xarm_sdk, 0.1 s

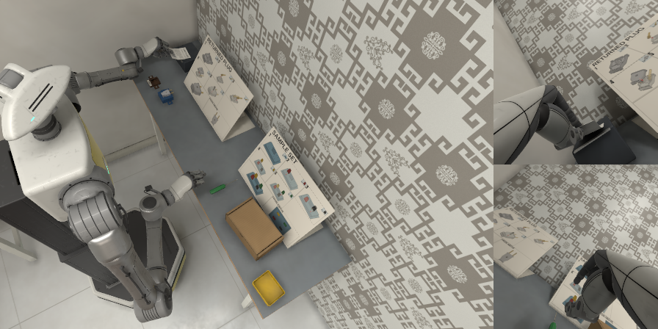R 418 -76 141, 72 12 -68, 68 11 73, 23, tips 14 24 134, 16 79 135, 6 47 80, -11 44 71. L 602 652 122, 77 4 -64, -64 -4 -77, 0, tips 17 -39 134, 19 -51 134, 7 -48 68, -11 -47 60. Base. Camera 209 -630 1386, 30 37 -88, 87 -49 8
right.set_servo_cartesian([417.7, -75.7, 141.2, 133.2, 0.1, 99.3])
right.set_gripper_position(189)
right.move_thumb(14.2, 23.6, 133.9)
right.move_index(16.1, 78.6, 135.3)
right.move_middle(6.4, 47.3, 79.7)
right.move_ring(-10.8, 43.8, 70.9)
left.set_servo_cartesian([602.3, 652.3, 121.8, -129.9, -0.2, -87.0])
left.set_gripper_position(0)
left.move_thumb(16.8, -39.4, 133.5)
left.move_index(18.9, -51.1, 134.3)
left.move_middle(6.7, -48.3, 68.2)
left.move_ring(-11.0, -46.6, 59.9)
base.move(0.0, 0.0, 0.0)

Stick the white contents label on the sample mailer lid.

right.set_servo_cartesian([418.3, -75.5, 141.0, 133.2, 0.0, 99.3])
right.set_gripper_position(187)
right.move_thumb(13.8, 23.7, 133.9)
right.move_index(15.9, 77.9, 135.3)
right.move_middle(6.3, 47.4, 79.4)
right.move_ring(-10.8, 43.7, 70.6)
left.set_servo_cartesian([589.3, 648.7, 149.7, -129.9, -0.1, -87.1])
left.set_gripper_position(3)
left.move_thumb(16.7, -49.3, 130.1)
left.move_index(19.9, -43.1, 131.3)
left.move_middle(6.7, -47.8, 68.6)
left.move_ring(-10.9, -46.1, 60.1)
base.move(0.1, -0.1, 0.0)
